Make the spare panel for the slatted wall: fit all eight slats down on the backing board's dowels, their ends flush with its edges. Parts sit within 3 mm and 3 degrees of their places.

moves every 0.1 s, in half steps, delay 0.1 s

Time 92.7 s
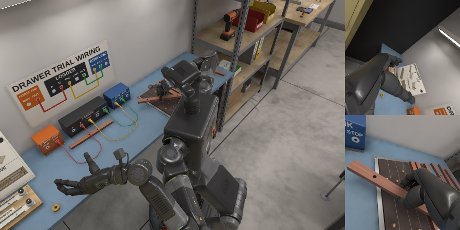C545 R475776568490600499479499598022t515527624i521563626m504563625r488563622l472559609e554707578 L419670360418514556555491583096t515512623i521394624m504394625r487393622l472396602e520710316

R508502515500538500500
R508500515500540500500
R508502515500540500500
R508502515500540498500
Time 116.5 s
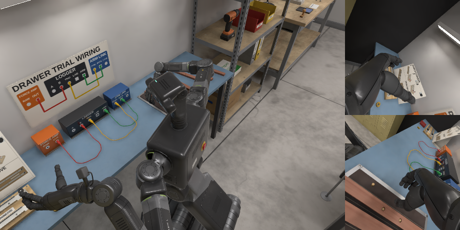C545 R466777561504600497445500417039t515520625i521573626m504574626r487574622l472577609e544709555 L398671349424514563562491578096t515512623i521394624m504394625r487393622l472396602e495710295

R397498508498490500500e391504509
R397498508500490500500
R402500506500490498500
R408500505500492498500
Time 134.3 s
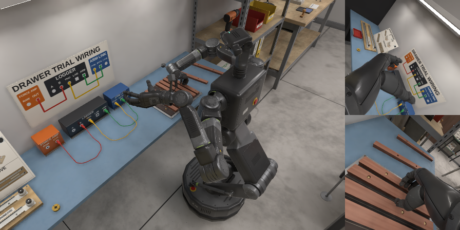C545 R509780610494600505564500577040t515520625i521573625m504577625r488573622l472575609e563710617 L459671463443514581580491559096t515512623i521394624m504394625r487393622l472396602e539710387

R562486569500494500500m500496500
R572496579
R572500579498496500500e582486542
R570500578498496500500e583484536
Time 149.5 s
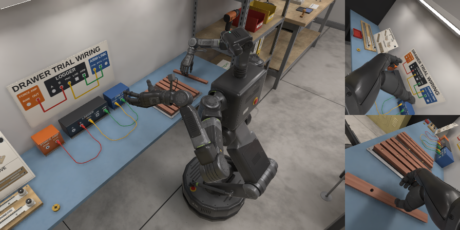C545 R527779641505600496447499415039t515520624i521573626m504574626r487574622l472576609e601716633 L459671463443514581580491559096t515512623i521394624m504394625r487393622l472396602e539710387

hold
hold
hold
hold
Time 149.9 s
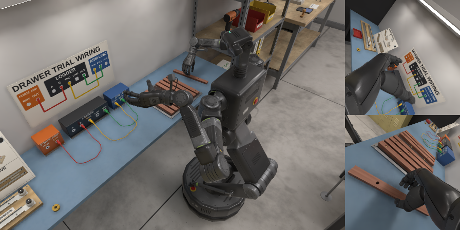C545 R530781646506600496447500415039t515520624i521573626m504574626r487574622l472576609e601717633 L459671463443514581580491559096t515512623i521394624m504394625r487393622l472396602e539710387

hold
hold
R498500502
hold
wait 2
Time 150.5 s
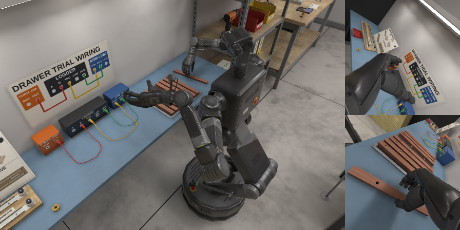C545 R530781646506600496447500415039t515520624i521573626m504574626r487574622l472576609e601717633 L459671463443514581580491559096t515512623i521394624m504394625r487393622l472396602e539710387

R502518500
R502536500
R502540500
R500528500
R500516500
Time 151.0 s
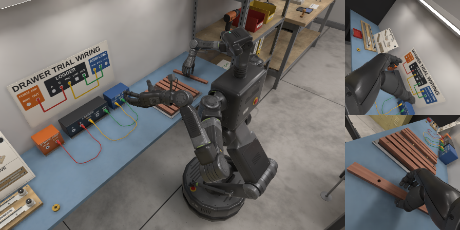C545 R531786646506600496447500415039t515520624i521573626m504574626r487574622l472576609e600720632 L459671463443514581580491559096t515512623i521394624m504394625r487393622l472396602e539710387

hold
hold
Rt500503500i500496500m500497500r500496500l500498500
Rt500506500i500494500m500494500r500494500l500496500
Ri500494500l500496500
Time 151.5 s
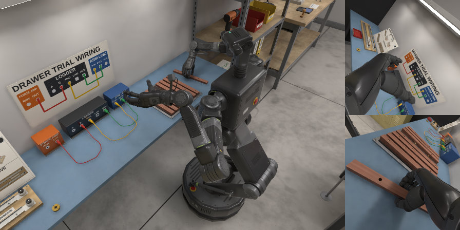C545 R531789646506600496447500415038t515520624i521573626m504574626r488573622l472576609e600721632 L459671463443514581580491559096t515512623i521394624m504394625r487393622l472396602e539710387

Rt500504500i500494500m500494500r500494500l500495500
Rt500504500i500494500m500494500r500494500l500495500
Ri500493500m500494500r500494500l500495500
R500500502t500499500i500499500m500494500l500495500
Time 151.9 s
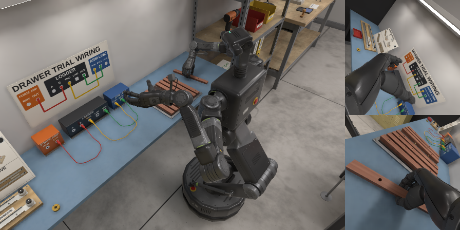C545 R531789646506600496447500415025t515526624i521566626m504566626r487566622l472570609e600721632 L459671463443514581580491559096t515512623i521394624m504394625r487393622l472396602e539710387

Rt500506499i500496499m500499499r500498499l500492500
Rt501515496i500493497m501498498r500497499
Rt502524493i500489496m501497498
R500498502t502523493i499489496m500496498
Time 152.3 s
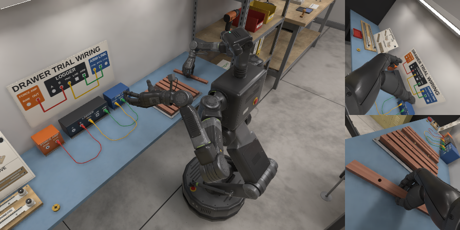C545 R531789646506600496447500415024t515524625i521563626m504563626r487563622l472563610e600721632 L459671463443514581580491559096t515512623i521394624m504394625r487393622l472396602e539710387

R498484502i499488496m500495498l500499500
R498468500i499487496r501496499
R500456500
R502456500
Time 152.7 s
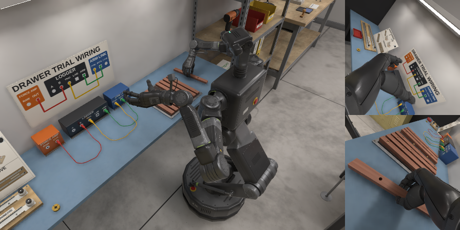C545 R530786646506600496447500415022t516527624i521564626m504564625r487563622l472560609e600719632 L459671463443514581580491559096t515512623i521394624m504394625r487393622l472396602e539710387

R500470502e503480505
hold
hold
hold
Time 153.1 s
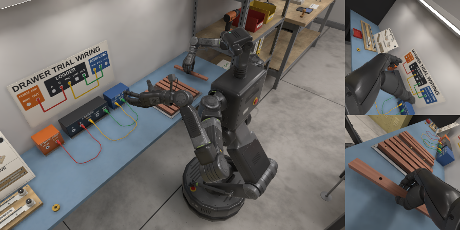C545 R531780646506600496447500415022t516527624i521564626m504564625r488563622l472560609e601716633 L459671463443514581580491559096t515512623i521394624m504394625r487393622l472396602e539710387

R495496493500512500500
R488492484500526500500t500521493
R487490480500536500500
R485492479500538500500
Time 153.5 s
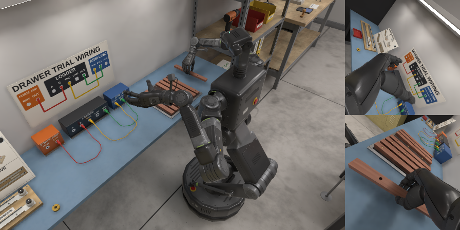C545 R529779644506600496440500420022t516527624i521564626m504564625r488563622l472560609e604716634 L459671463443514581580491559096t515512623i521394624m504394625r487393622l472396602e539710387

R485492479500538500500
R483494479500538500500
R483494479500540502500e530484503
R483496477500540502500
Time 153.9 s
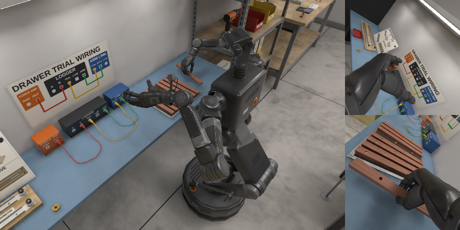C545 R526778640505600495420501440022t516527624i521564626m504564625r488563622l472560609e611714635 L459671463443514581580491559096t515512623i521394624m504394625r487393622l472396602e539710387

R483496477500538500500
R485496477500538500500
R483496479500538500500t499521494
R483498479500540500500
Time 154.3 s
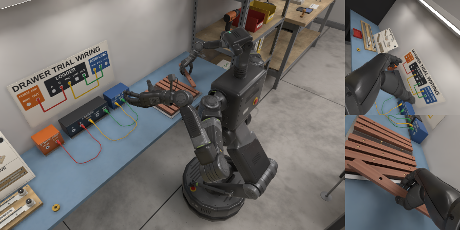C545 R523777635503600494406500465022t516527624i521564626m504564625r488563622l472560609e616711635 L459671463443514581580491559096t515512623i521394624m504394625r487393622l472396602e539710387

R483498477500540500500
R483498477500538502500e494472501
R483498477500538502500
R483500477500538500500
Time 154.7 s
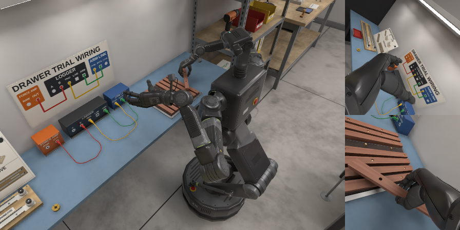C545 R519777630500600494400500492022t516527624i521564626m504564625r488563622l472560609e617706635 L459671463442514581580491559096t515512623i521394624m504394625r487393622l472396602e539710387

R483500477498540500500
R483500477498540500500
R483500477500540500500
R481500479500540500500
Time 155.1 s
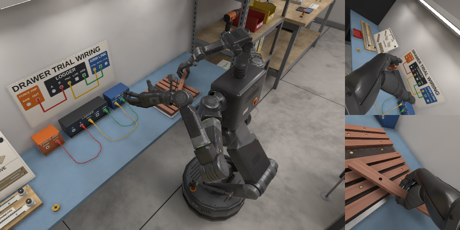C545 R516777625499600493401500517022t516527624i521564626m504564625r488563622l472560609e613703635 L459671463442514581580491559096t515512623i521394624m504394625r487393622l472396602e539710387

R481498479500540500500
R481498479500540500500
R483500479500540500500
R483500477500540500500
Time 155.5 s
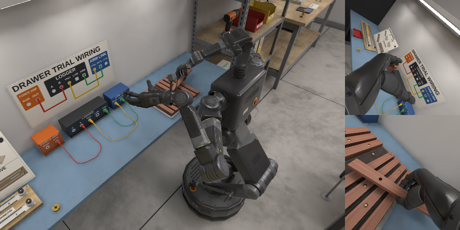C545 R512777620497600494410500544022t516527624i521564626m504564625r488563622l472560609e607706635 L459671463443514581580491559096t515512623i521394624m504394625r487393622l472396602e539710387

R483500477500538500500e453506492
R483498477500538500500e447504489
R483500477500538500500e445504487
R483502477500540500500
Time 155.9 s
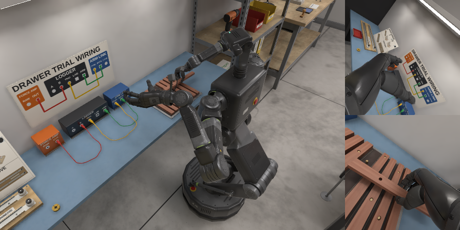C545 R508777615495600495429500570022t516527624i521564626m504564625r488563622l472560609e598707633 L459671463443514581580491559096t515512623i521394624m504394625r487393622l472396602e539710387

R483500477500540500500
R483500477500538500500
R483498479500538500500
R485500479500538500500e443506475
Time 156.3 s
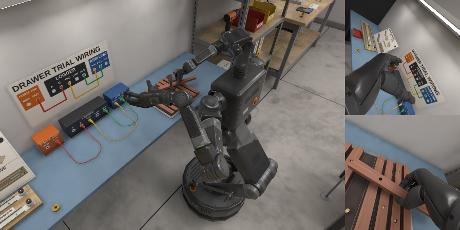C545 R505777610494600497452499588022t516527624i521564626m504564625r488563622l472560609e586710630 L459671463443514581580491559096t515512623i521394624m504394625r487393622l472396602e539710387

R483500479500538500500
R483500477500538500500
R483500477500540500500
R483498477500538500500
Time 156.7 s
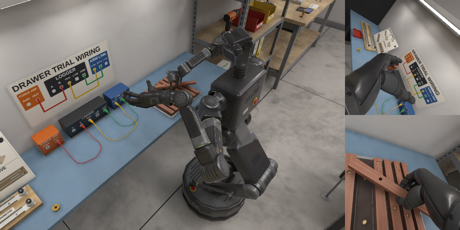C545 R501777605493600499478499598022t516527624i521564626m504564625r488563622l472560609e574712624 L459671463442514581580491559096t515512623i521394624m504394625r487393622l472396602e539710387

R485500479500538500500
R485500479500538500500e453508464
R483502477500538500500t498521493m500495499r500496498
R483500477500538500500
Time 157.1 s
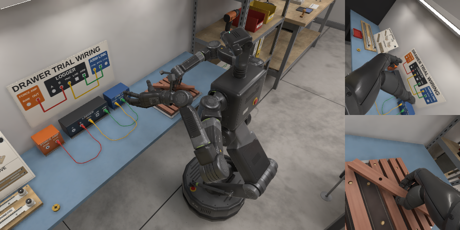C545 R498777600493600501507499600022t516527624i521564626m504564625r488563622l472560609e564715617 L459671463442514581580491559096t515512623i521394624m504394625r487393622l472396602e539710387

R483502477498538500500e456498458
R483502479500538500500e456492456
R483502479500538500500e461508455
R485506477500538500500e467524454
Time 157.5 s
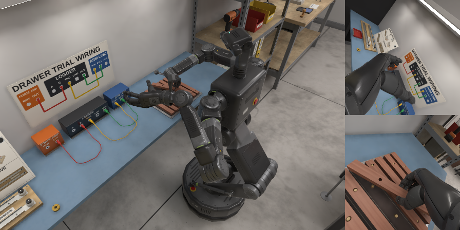C545 R494777595493600503534499594022t515527624i521564626m504564626r487563622l472560609e555715608 L459671463442514581580491559096t515512623i521394624m504394625r487393622l472396602e539710387

R485506479500538500500
R487508482500534500500
R485512481500524500500
R487514482500512500500
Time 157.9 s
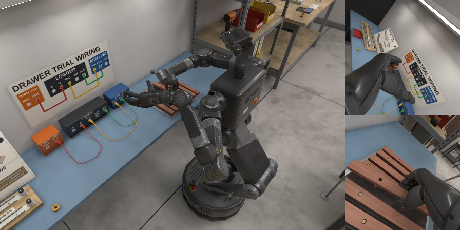C545 R491779590495600505558499581022t515527624i521563626m504564626r487563622l472560609e548720599 L459671463443514581580491559096t515512623i521394624m504394625r487393622l472396602e539710387

R492508489
R496502497500500502500
hold
hold
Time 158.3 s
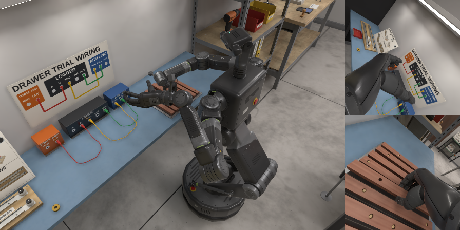C545 R489781587495600505563499578022t515527624i521563626m504564626r487563622l472560609e546722595 L459671463442514581580491559096t515512623i521394624m504394625r487393622l472396602e539710387

Rt500521493r500497499
hold
R502500502
R502502502500502502500
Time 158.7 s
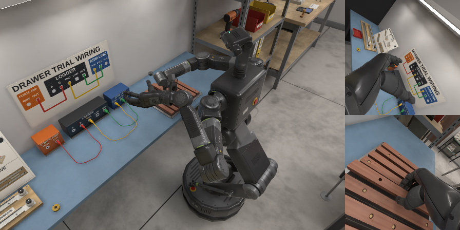C545 R489781587494600505562499578022t515527624i521564626m504564626r487563622l472560609e546722595 L459671463443514581580491559096t515512623i521394624m504394625r487393622l472396602e539710387

R501504504
R502506502
R502508502
R502508502
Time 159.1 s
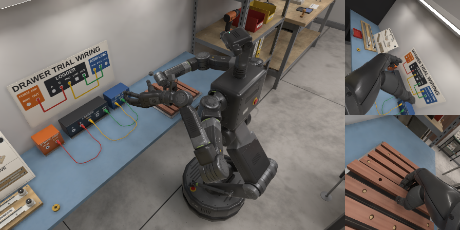C545 R489782588494600505563500578022t515527624i521564626m504564626r487563622l472560609e546722595 L459671463443514581580491559096t515512623i521394624m504394625r487393622l472396602e539710387

R500506502
hold
hold
R502504502
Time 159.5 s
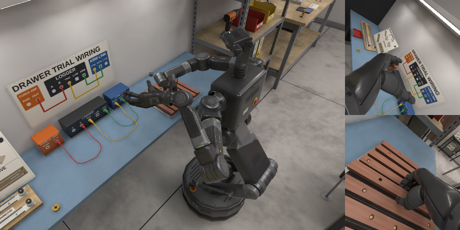C545 R489783587494600505563500578022t515527624i521563626m504563625r487563622l472560609e546723595 L459671463443514581580491559096t515512623i521394624m504394625r487393622l472396602e539710387

hold
Rt500511497i500494498m500498499r500498499
R502502502t500501500i500500501m500500501r500500501
R502500502t500499500i500501500m500501500r500501500l500501500
Rt500499500i500502500m500502500r500502500l500502500
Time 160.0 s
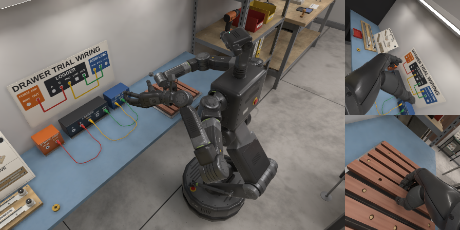C545 R489783587494600506563500578023t515526624i521564626m504563625r487563622l472560609e546723595 L459671463443514581580491559096t515512623i521394624m504394625r487393622l472396602e539710387

R500498502t500498500i500502499m500503500r500503499l500503500
R500496502t500497500i500503500m500504500r500504500l500504500
R500492502t500495500i500506500m500508500r500506500l500508500
R502490502t500495500i500505500m500508500l500511500
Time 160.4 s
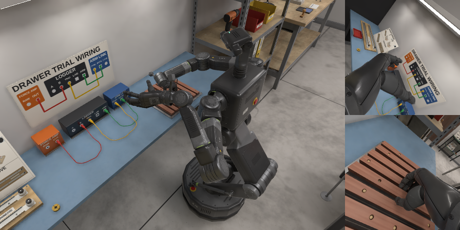C545 R489783587494600505563500577028t515524624i521567626m504566625r487567622l472563609e546723595 L459671463443514581580491559096t515512623i521394624m504394625r487393622l472396602e539710387

R502492502m500504500
Rt500501500
Rm500499500
Ri500499500m500499500r501500500
hold
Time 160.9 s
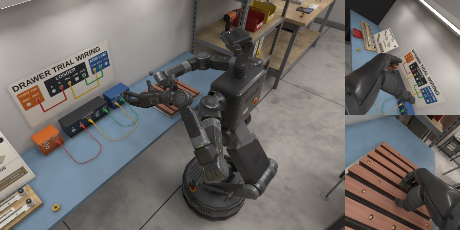C545 R489781588494600505563500578035t515522624i521571626m504571625r487571622l472573609e546722595 L459671463443514581580491559096t515512623i521394624m504394625r487393622l472396602e539710387

R500488502t500494500i500506500m500506500r500507500l500507500
R500470502502496498500t500489500i500512500m500512500r500512500l501511500e494470501
R499458504505488495500t500484500i500517500m500516500r500517500l501513500e490452500
R499458506509478491500t500484500i500515500m500515500r500515500l501511499e488450496
R499460508514472488500e493456495
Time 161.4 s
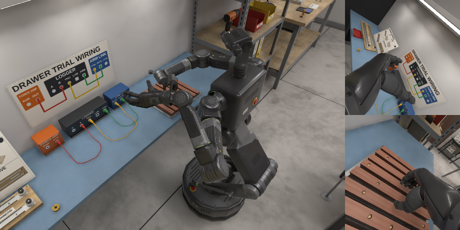C545 R489776588495600507560497580055t515512624i521582626m504582625r487583622l473584610e545717596 L459671463443514581580491559096t515512623i521394624m504394625r487393622l472396602e539710387

R498460514516470488500l500506498e493458495
R497464518518468489500
R498466524518468491500
R498468528517470493500
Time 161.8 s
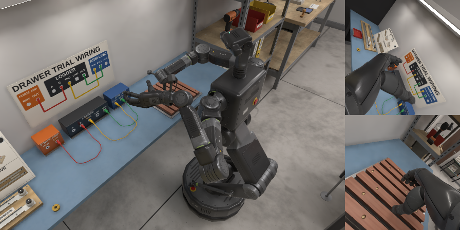C545 R489769590500599516544486589075t515502624i521591626m504591625r487592622l473592608e545708596 L459671463443514581580491559096t515512623i521394624m504394625r487393622l472396602e539710387

R497470530519470493500e512486516
R499472530519468493500e511492518
R499474532519468495500e515490523
R497476532521470497500e515472519
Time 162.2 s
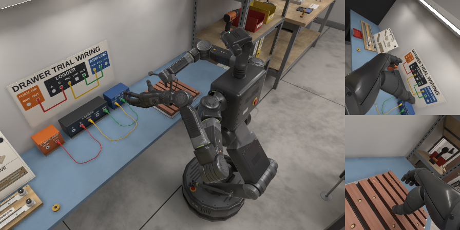C545 R488762597501595531518469593075t515501624i521591626m504592625r487592622l473594607e547704599 L459671463443514581580491559096t515512623i521394624m504394625r487393622l472396602e539710387

R499476532521470497500e516462517
R499474532520468499500e519460519
R500476535520468501500e521468522
R500476535520470501500e526468525
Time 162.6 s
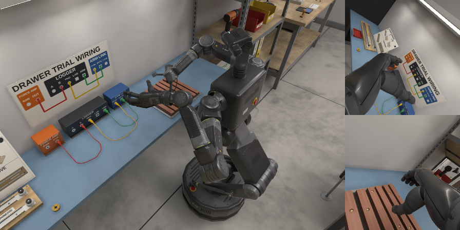C545 R487756604493589545496455589075t515501624i521591626m504592625r487592622l473594607e551697604 L459671463443514581580491559096t515512623i521394624m504394625r487393622l472396602e539710387

R500476535518470503500e528476527
R499476534520468503500e532480529
R500478535519468505500e534480530
R500474535519470507500e538482530
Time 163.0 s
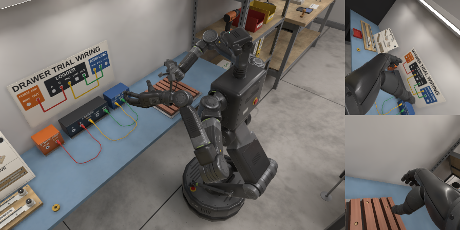C545 R487751611481582554477443579075t515501624i521591626m504592625r487592622l473594607e557692609 L459671463443514581580491559096t515512623i521394624m504394625r487393622l472396602e539710387

R500478535517470507500e543492535
R500476536519468507500e547494538
R502478537519468509500e547492534
R502476537516468511500e551488533
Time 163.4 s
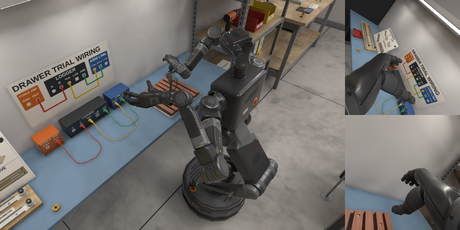C545 R486746618464573559464431563075t515501624i521591626m504592625r487592622l473594607e566689617 L459671463443514581580491559096t515512623i521394624m504394625r487393622l472396602e539710387

R502478537514468512500e559502538
R500478535514470512500e562516540
R501480533514474512500e561524536 Le500500500
R502486523509480509500e546518526
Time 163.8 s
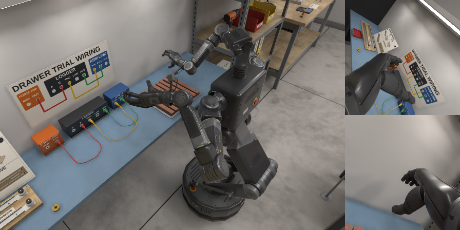C545 R486740625446562557457422545075t515501624i521591626m504592625r487592622l473594607e578689624 L459671463443514581580491559096t515512623i521394624m504394625r487393622l472396602e539710387

R502494512503490505500e522512512
R499500504
hold
hold
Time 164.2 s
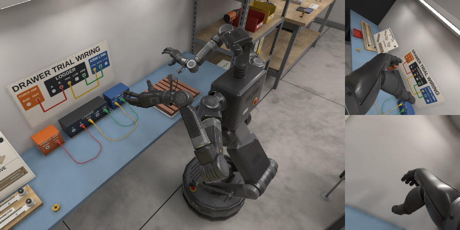C545 R486739627438557554457418538075t515501624i521591626m504592625r487592622l473594607e584692628 L459671463443514581580491559096t515512623i521394624m504394625r487393622l472396602e539710387

hold
hold
hold
hold
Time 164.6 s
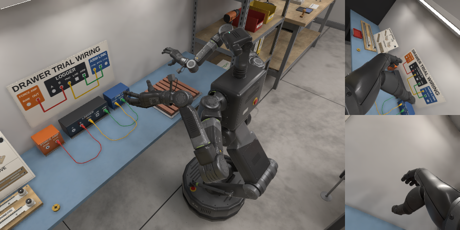C545 R485738627438557554457418538075t515501624i521591626m504592625r487592622l473594607e584692628 L459671463443514581580491559096t515512623i521394624m504394625r487393622l472396602e539710387

hold
hold
hold
hold
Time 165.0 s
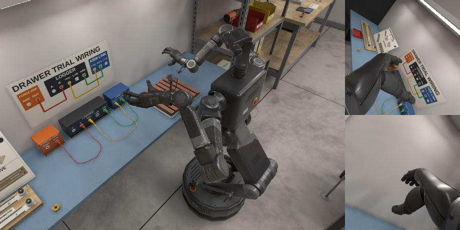C545 R485738627438557554457418538075t515501624i521591626m504592625r487592622l473594607e584692628 L459671463443514581580491559096t515512623i521394624m504394625r487393622l472396602e539710387

done
